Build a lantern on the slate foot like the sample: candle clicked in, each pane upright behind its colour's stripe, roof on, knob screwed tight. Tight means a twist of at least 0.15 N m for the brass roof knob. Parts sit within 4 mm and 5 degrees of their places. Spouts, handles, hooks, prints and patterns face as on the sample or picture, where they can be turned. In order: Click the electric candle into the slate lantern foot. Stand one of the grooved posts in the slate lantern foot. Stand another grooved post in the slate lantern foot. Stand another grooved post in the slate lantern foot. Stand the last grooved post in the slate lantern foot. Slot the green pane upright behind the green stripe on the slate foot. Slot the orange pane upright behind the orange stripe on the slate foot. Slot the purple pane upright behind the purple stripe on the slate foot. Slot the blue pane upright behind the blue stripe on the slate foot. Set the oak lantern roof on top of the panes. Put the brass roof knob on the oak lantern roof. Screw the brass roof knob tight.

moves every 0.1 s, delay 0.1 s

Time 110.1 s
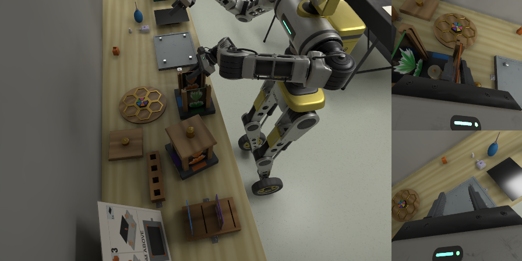C558 R470683534431571513519500598054e562691542 L489714453425564485481501598033e529644398

hold
hold
hold
L500495500
L500488500
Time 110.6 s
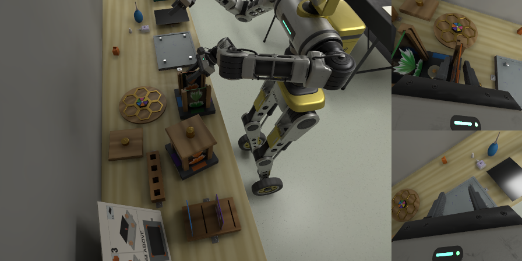C558 R470683534431571513519500598054e562690542 L489713452425564485481501598033e529643397

L500477500
L500464499
L501459490499503500500
L504465477499507498500
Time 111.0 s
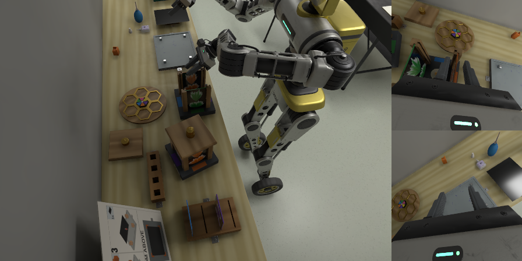C558 R470683534430571513519500598054e562690542 L490699451425564486482501598033e528635392

L506472465498510497500
L508478457498513496500
L509482453498514496500
L509483452497514496500e522476437
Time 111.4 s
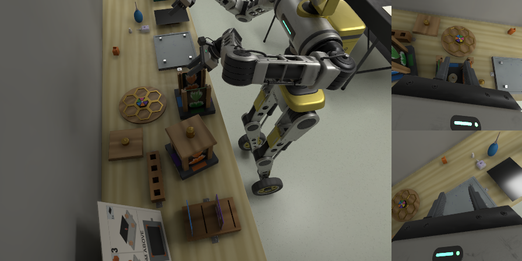C558 R470683534430571513519500598054e562690542 L493688433426568498501504600033e531624368

L509485452497514496500e530478438
L510488451497515496500e538484437
L510491449497515495500e545490438
L511494449497515495500e551494443
